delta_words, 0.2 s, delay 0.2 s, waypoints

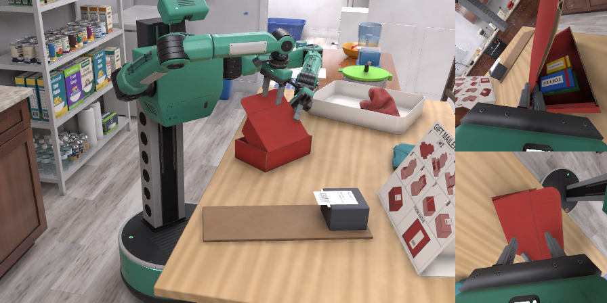R 165 604 1760, -11 99 12, -64 -17 75, 59. L 262 706 1812, -29 44 -85, -42 74 53, 6. Base. Camera 838, 1 42 91, 100 -1 0

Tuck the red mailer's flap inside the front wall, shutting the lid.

R left 20 down 40 away 20 tipnear 4 ccw 1 tipright 3 open 12 L right 1 near 1 tipaway 1 close 2 B500501500
